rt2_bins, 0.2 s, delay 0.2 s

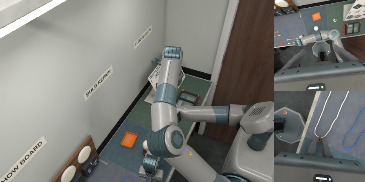R 461 199 15, 0 0 -100, 97 26 0, 21. L 461 -5 547, 0 0 -100, 0 -100 0, 128. Base. Camera 208 673 1329, 38 -60 -71, -87 -49 -6

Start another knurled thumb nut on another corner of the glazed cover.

0 127 110 158 128 128 140 230 128 128 128 128 128 128 0 128 128 128
